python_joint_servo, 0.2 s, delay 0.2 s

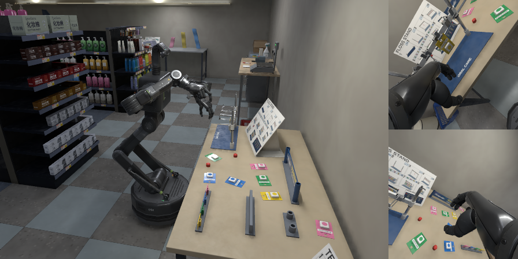R joints -6 93 41 130 64 -74 54, 428 -379 352, 42 -7 -90, 89 -16 43, 53, tips 15 13 125, 24 81 126, 7 81 125, -10 40 66, -21 39 59. L joints 80 17 -80 121 44 -98 71, 391 -28 129, 4 10 -99, -93 38 1, 52, tips 15 -13 124, 24 -81 125, 6 -81 126, -10 -40 66, -21 -39 59. Torso joints 280. Base. Camera 635 -1868 827, -16 90 -40, 98 18 1
right.servo_j([-0.102, 1.615, 0.710, 2.272, 1.114, -1.284, 0.938])
right.gripper.move(0.053)
right.move_thumb(0.015, 0.013, 0.125)
right.move_index(0.024, 0.081, 0.126)
right.move_middle(0.007, 0.081, 0.125)
right.move_ring(-0.010, 0.040, 0.066)
right.move_little(-0.021, 0.039, 0.059)
left.servo_j([1.391, 0.296, -1.401, 2.113, 0.776, -1.713, 1.246])
left.gripper.move(0.052)
left.move_thumb(0.015, -0.013, 0.124)
left.move_index(0.024, -0.081, 0.125)
left.move_middle(0.006, -0.081, 0.126)
left.move_ring(-0.010, -0.040, 0.066)
left.move_little(-0.021, -0.039, 0.059)
torso.move(0.280)
base.move(0.000, 0.000, 0.000)

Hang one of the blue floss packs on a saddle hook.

right.servo_j([-0.102, 1.614, 0.710, 2.271, 1.114, -1.284, 0.936])
right.move_index(0.024, 0.080, 0.126)
left.servo_j([1.391, 0.294, -1.401, 2.113, 0.776, -1.714, 1.246])
left.gripper.move(0.053)
left.move_index(0.024, -0.080, 0.125)
left.move_middle(0.006, -0.081, 0.125)
left.move_ring(-0.010, -0.041, 0.066)
base.move(-0.005, -0.052, 0.038)
